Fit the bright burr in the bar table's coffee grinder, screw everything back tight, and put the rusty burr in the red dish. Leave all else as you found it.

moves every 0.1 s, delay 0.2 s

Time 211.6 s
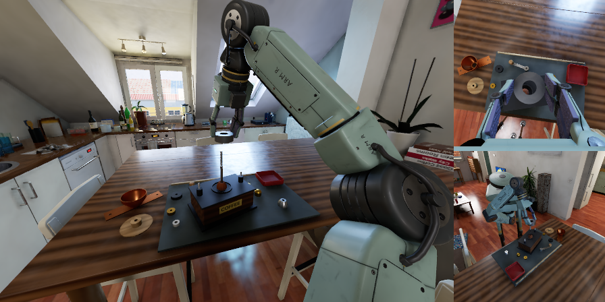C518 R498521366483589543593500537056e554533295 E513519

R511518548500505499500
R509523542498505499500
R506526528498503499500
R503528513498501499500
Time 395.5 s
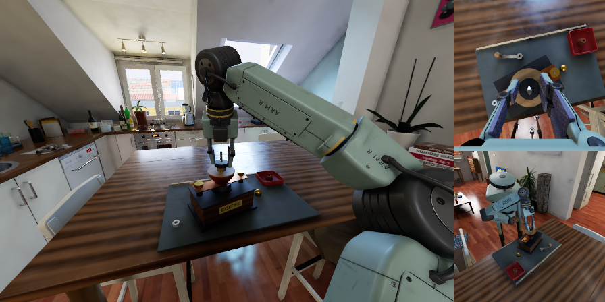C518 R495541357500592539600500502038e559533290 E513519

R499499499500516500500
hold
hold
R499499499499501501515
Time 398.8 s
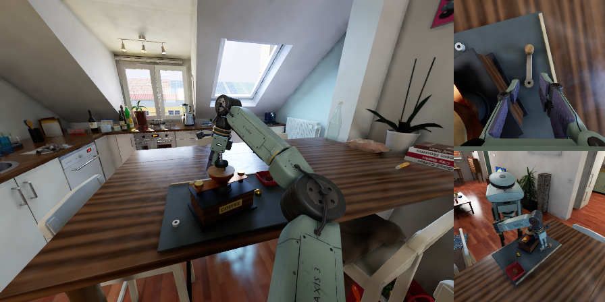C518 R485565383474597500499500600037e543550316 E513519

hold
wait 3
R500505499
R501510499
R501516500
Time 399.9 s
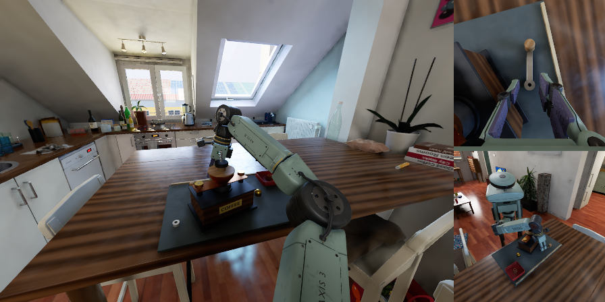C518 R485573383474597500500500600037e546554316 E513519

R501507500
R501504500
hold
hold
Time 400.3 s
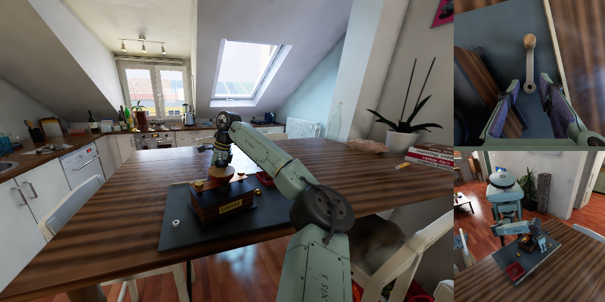C518 R485577383474597500500500600037e548557316 E513519

R500500500500500500475
hold
hold
hold
hold
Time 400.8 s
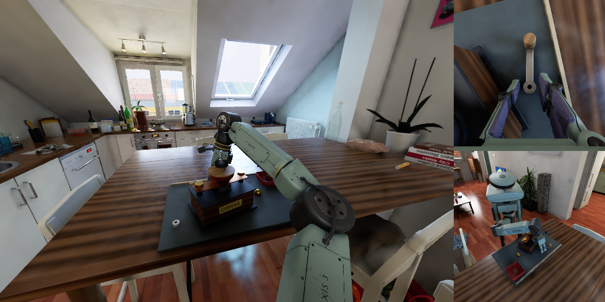C518 R485578383474597500500500600034e548557316 E513519

hold
hold
hold
hold
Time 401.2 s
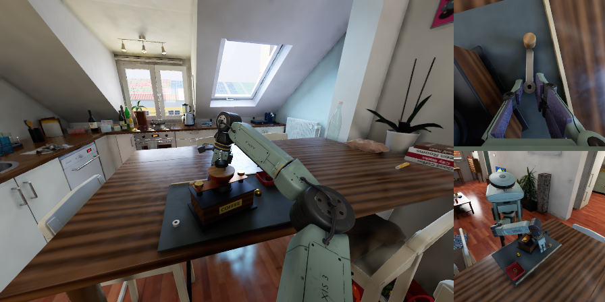C518 R485578383474597500500500600023e548557316 E513519

hold
hold
hold
hold
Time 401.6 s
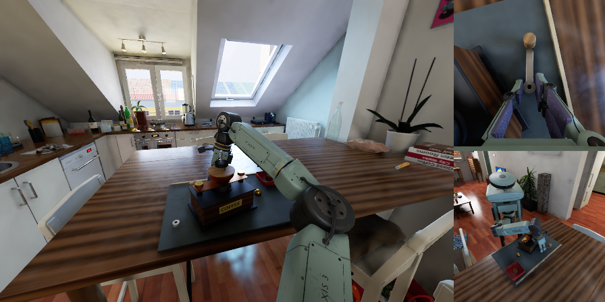C518 R485578383474597500500500600023e548557316 E513519

hold
R500498500500500503500
R501496500500500506500
R503495500500500510500
R503492500500500513500
R502486500500500510500
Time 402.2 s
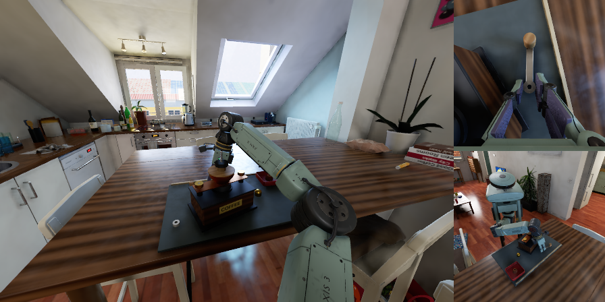C518 R486577383470595500500500600023e550558316 E513519

R501478500500500505500
R500466500
R500454500
R500448500
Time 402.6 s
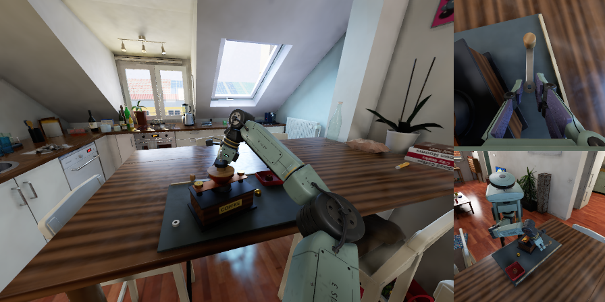C518 R486571383457590500500500600023e552560315 E513519

R499447499
R500449498500502500500
R501454495500506500500
R505458485500517500500
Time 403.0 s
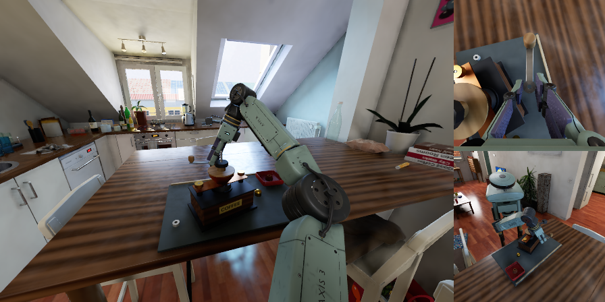C518 R487550383457590500500500600023e541547316 E513519

R509462473501530500500
R513469463501540500500
R514476458500545501500e541488460
R513486459499545501500e534496467
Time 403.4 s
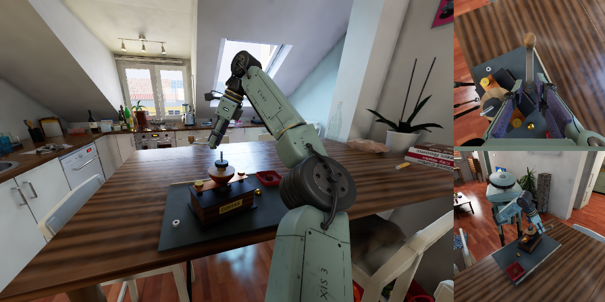C518 R489532377459591511525499597023e541536308 E513519

R512495464499541501500e525499475
R509503475499528500500e516500483
R505507486499516500500
R502507495
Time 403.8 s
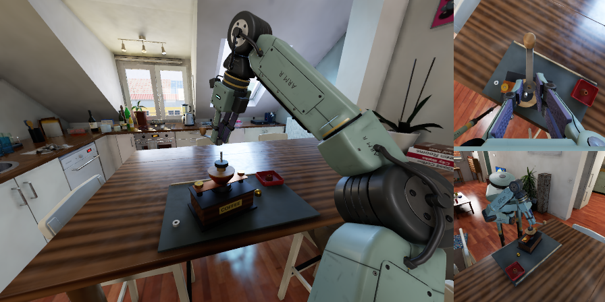C518 R494525360473590534578499563023e556533293 E513519

hold
hold
hold
hold
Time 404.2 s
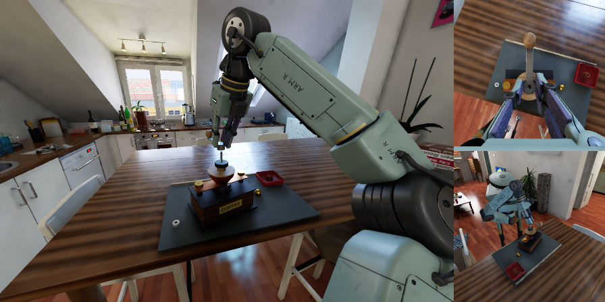C518 R495527356478590537586500551023e559533290 E513519

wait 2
R501500500
R502502500501501501500
R501503500
R500503500500500500500
R499503500
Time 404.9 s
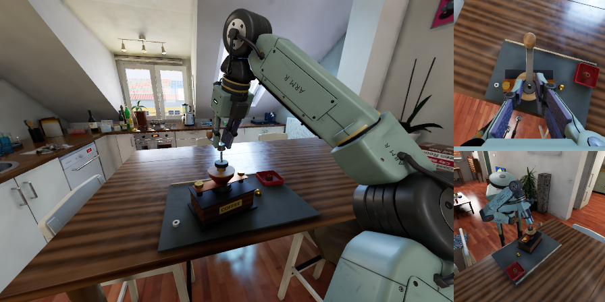C518 R496528356478590538586500550023e559533290 E513519

R500503500
hold
R500501500
hold
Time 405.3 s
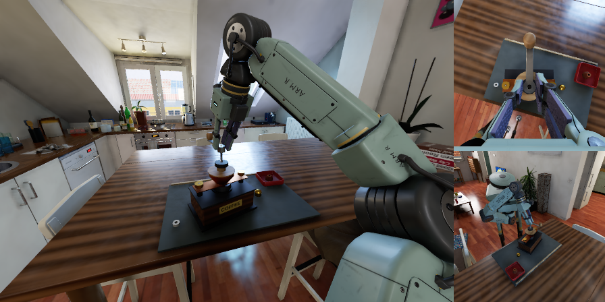C518 R496529356478590537586500551023e560534290 E513519

hold
hold
R500505500
R500511500499500499500
R500514501498500499500
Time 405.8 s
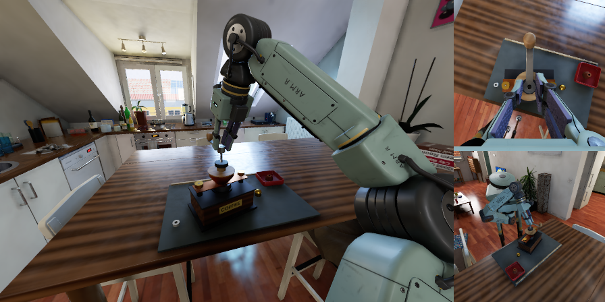C518 R496529356478590537586500551023e560534290 E513519

R500515501
R500512500499500499500
R500508500
R500505500
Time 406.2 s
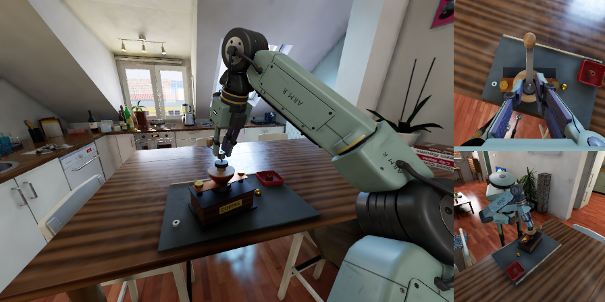C518 R495535356479591535586500551023e562536290 E513519

hold
hold
hold
hold
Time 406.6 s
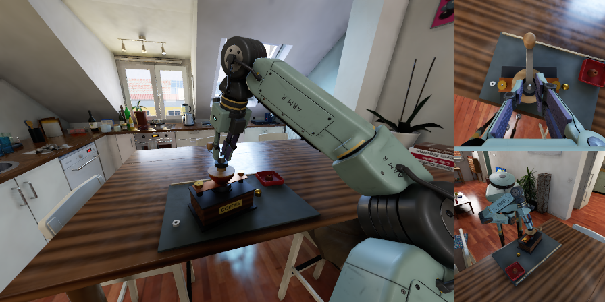C518 R495537356480592535586500551023e563537290 E513519

R500500501499500500515
hold
hold
hold
hold
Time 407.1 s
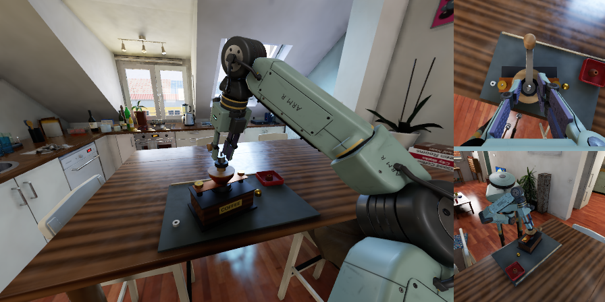C518 R495537356480592534586500551034e562537291 E513519

hold
R500496500
R500489500
R499483499501499500500
R497477498502499501500
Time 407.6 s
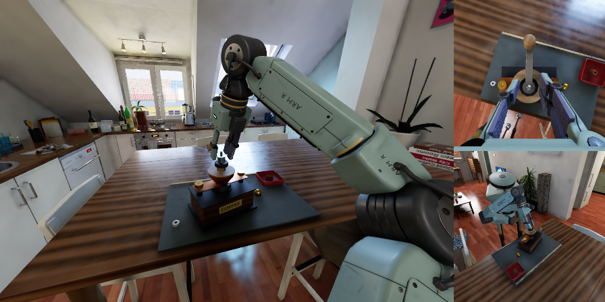C518 R496536356480592534586500551038e562537291 E513519

R489477493502497501500
R477483486500495500500e485495511
R465493480498493498496e480499520
R457502477496491496500e475500524
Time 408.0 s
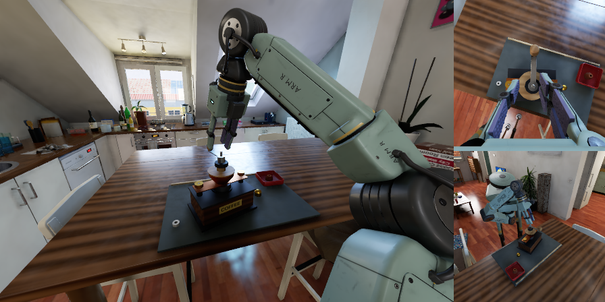C518 R492527354478591535585500553038e558533290 E513519

R455510475495490495500e475500523
R455517475495490496500e477501520
R461524479494492496500e481502516
R470530484493493495500e485504514
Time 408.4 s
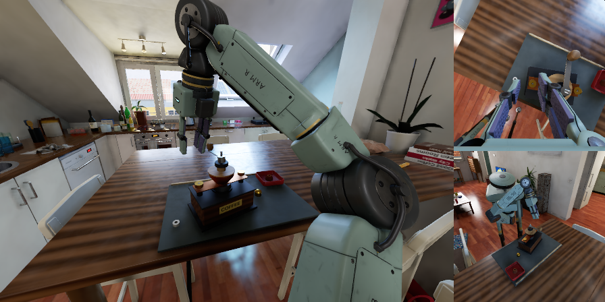C518 R474528344479594527577499564034e549532300 E513519

R480535490494495495500e493509513
R491539496496498498500
R498544499
R500549501499500500500
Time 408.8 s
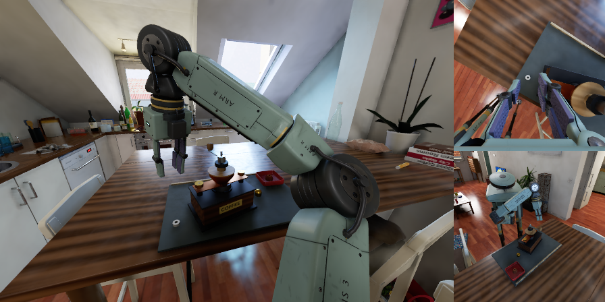C518 R462542338484597517571499571034e542534306 E513519

R500552501
R500549500
R501541500
R500529500
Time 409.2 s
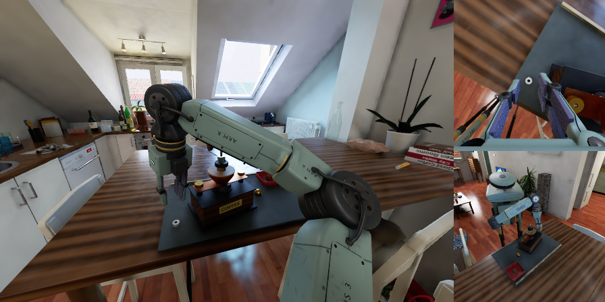C518 R462563338484597516571500571034e549544309 E513519

R500514500
R500506499
hold
hold
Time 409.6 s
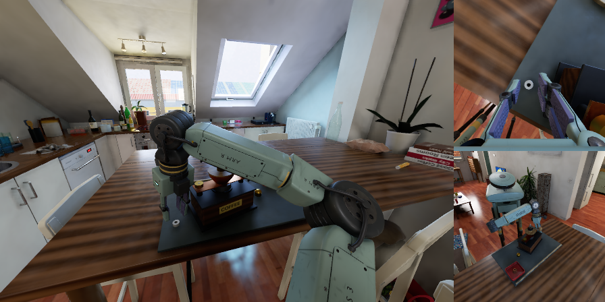C518 R462574338484597516571500571034e553550310 E513519

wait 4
R500507499
R500513499
R500515499e503511504
R500511500e503509503
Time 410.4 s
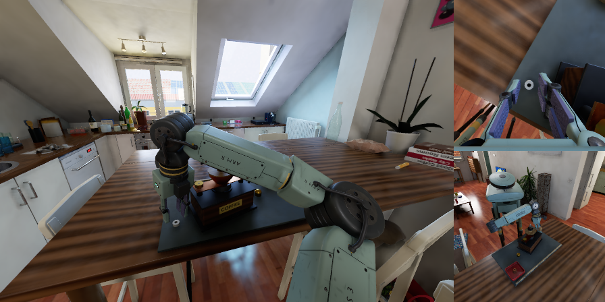C518 R462576338484597516570500571034e553550310 E513519

R500507500500499500500
hold
hold
R500501500500500500482
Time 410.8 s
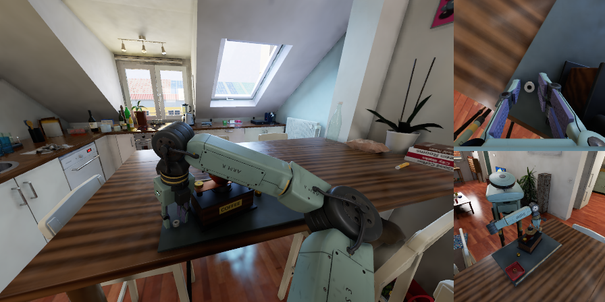C518 R462580338484597516570500571034e554554311 E513519

hold
hold
hold
hold
hold
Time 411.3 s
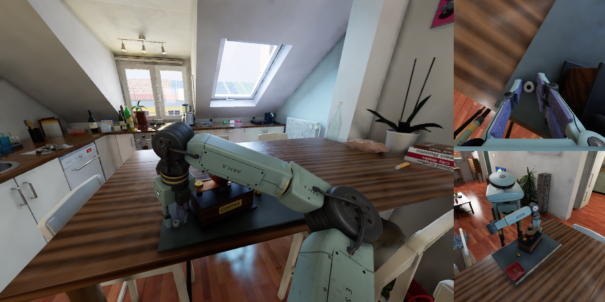C518 R462580338484597516570500571024e554554311 E513519

hold
hold
R500493500
R500484500
R500470500
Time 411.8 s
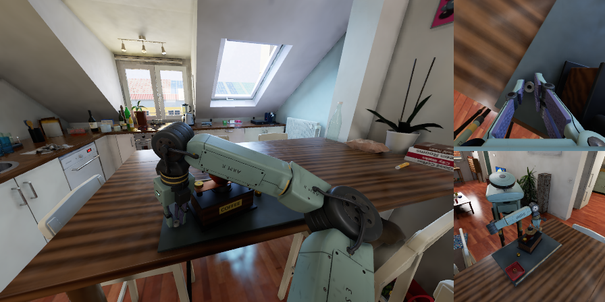C518 R462580338484597516570500572018e554553311 E513519

R500459500
R500451500
R500448500
R500449500
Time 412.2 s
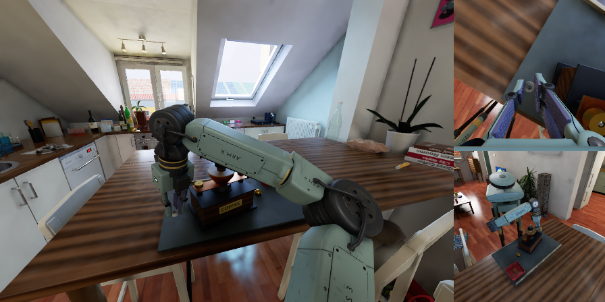C518 R462568338484597516570500571018e551548309 E513519

R501451500501500501500
R508456504504500502500
R517461509506501503500e501491492
R529467515506501503500
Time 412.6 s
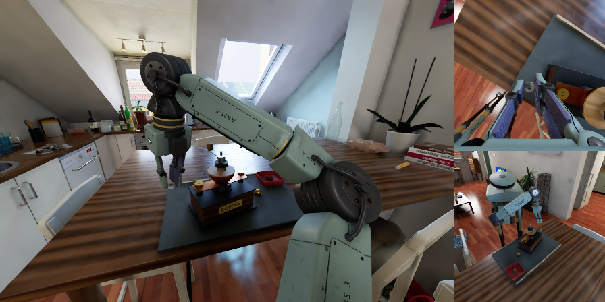C518 R463546338483597516570500572018e545537307 E513519

R537471521505500503500
R542477524505500503500
R544484525505501502500
R543490525504501501500
